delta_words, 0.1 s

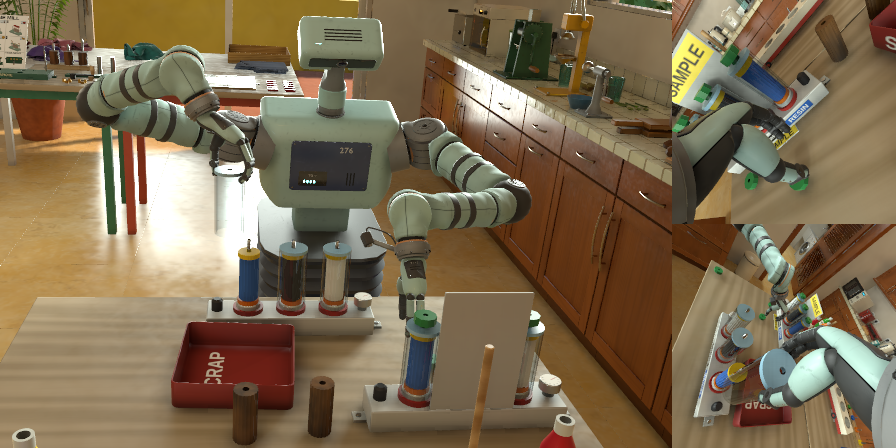R -169 400 1236, -1 100 0, 90 0 -44, 48, tips 13 8 105, 21 68 105, 5 69 105. L 170 622 1113, 0 100 0, -19 0 98, 48, tips 13 -9 105, 20 -69 105, 5 -69 105. Base. Camera 1518, 2 37 93, 100 -7 0

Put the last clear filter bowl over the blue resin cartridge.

R right 32 down 2 near 5 ccw 2 close 15t502526495i498487498m500487497 L right 38 down 28 away 2 ccw 7 open 1t500500500i500500500m500500500 B500500500
